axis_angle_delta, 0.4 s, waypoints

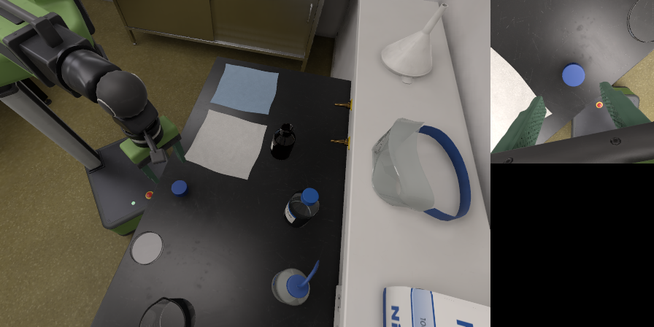R 572 250 154, 1 0 -100, 25 -97 0, 73. Camera 907 277 696, -40 25 -88, 51 86 1

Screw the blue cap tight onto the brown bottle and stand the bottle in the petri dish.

position: 0.0 0.0 -10.5
